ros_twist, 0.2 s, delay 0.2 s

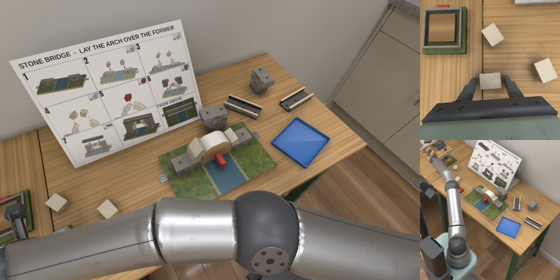R 491 624 17, 40 3 -92, 8 -100 0, 62. Camera 247 386 598, 48 -29 -82, -48 -88 3

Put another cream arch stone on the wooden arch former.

twist: {linear: {x: -0.002, y: 0.002, z: 0.000}, angular: {x: 0.00, y: 0.00, z: 0.00}}
gripper: {position: 0.004}
